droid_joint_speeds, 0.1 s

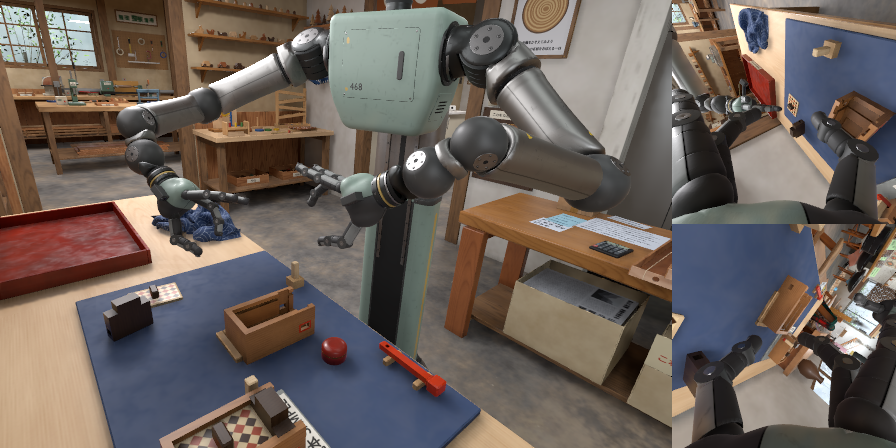R joints 49 48 -56 84 -64 24 -3, 546 -136 152, -1 82 -58, -50 50 71, 42, tips 0 -35 145, 23 102 129, 0 24 146, -23 102 129. L joints 26 47 -29 114 -69 10 29, 447 70 216, 1 -85 -52, 22 51 -83, 58, tips 0 42 145, 23 -99 132, 0 -34 147, -23 -99 132. Torso joints 811. Base. Camera 967 451 460, -78 -51 -37, -56 82 5

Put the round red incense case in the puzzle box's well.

[0.52, -0.24, -0.59, -0.37, -0.11, -0.65, -1.09, 0.77, 0.000, 0.029, 0.000, 0.000, 0.000, 0.000, 0.000, 0.000, 0.000, 0.000, 0.000, 0.000, 0.77, 0.06, -1.00, -0.27, -0.05, -0.61, -1.02, 0.54, 0.000, 0.000, 0.000, 0.000, 0.000, 0.000, 0.000, 0.000, 0.000, 0.000, 0.000, 0.000, 0.011, 0.000, 0.000, 0.00]
